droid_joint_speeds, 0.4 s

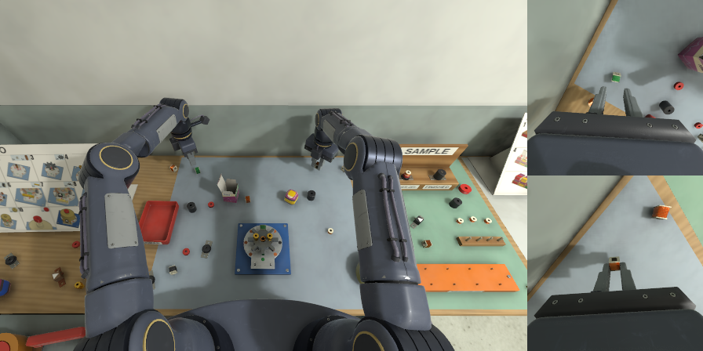R joints -1 78 -10 36 -11 65 43, 678 -204 847, 0 0 -100, -63 -78 0, 18. L joints 16 75 32 37 -53 76 -52, 676 272 885, 0 0 -100, -87 -49 0, 31. Torso joints 584. Base. Head 0 52. Camera 50 1 1591, 61 0 -79, 0 -100 0

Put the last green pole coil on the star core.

[-0.06, -0.17, 0.00, 0.05, 0.00, 0.13, 0.00, 0.91, 0.00, 0.00, 0.00, 0.00, 0.00, 0.00, 0.00, 0.72, 0.000, 0.000, 0.000, 0.000, 0.00, 0.00]
